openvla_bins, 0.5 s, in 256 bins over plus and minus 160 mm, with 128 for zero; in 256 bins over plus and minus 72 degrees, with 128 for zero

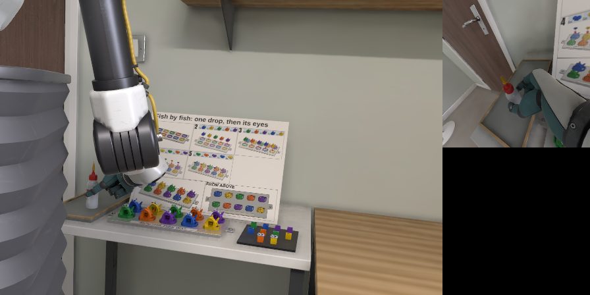R -341 116 1084, -86 50 10, 4 -13 99, 14, tips 15 25 124, 15 65 125, 7 45 63, -10 42 56, -22 42 51. Base. Camera 336, 6 -99 -13

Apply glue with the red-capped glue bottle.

128 128 128 128 128 128 75 127 113 129 127 145 129 128 127 132 128 128 130 129 126 131 128 128 128
